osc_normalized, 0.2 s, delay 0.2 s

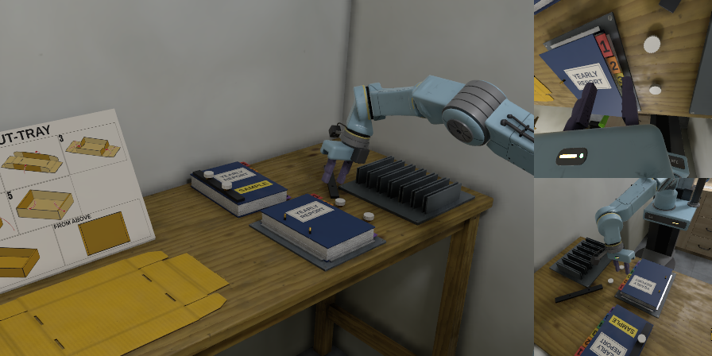R 783 38 893, 14 26 -96, -9 -96 -27, 39. Base. Camera -179 1120 1531, 68 -60 -41, -65 -76 3

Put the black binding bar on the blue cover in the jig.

[0.137, -0.168, -0.043, -0.205, -0.151, -0.188, -0.08, 0.000, 0.000, 0.000]
